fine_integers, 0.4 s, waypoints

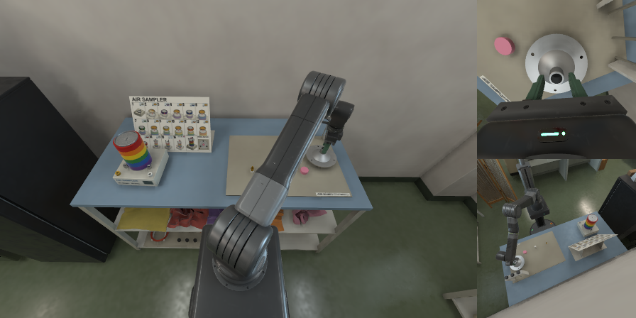R 610 -434 857, 0 0 -100, 93 -37 0, 48. Base. Head 1 49. Camera -90 -1 1571, 65 1 -76, 2 -100 0
61007,-43425,85664,25960,17680,71,4776,0,0,0,180,8593

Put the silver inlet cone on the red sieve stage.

61050,-43514,84004,25960,17680,68,4776,1,4,0,159,8593
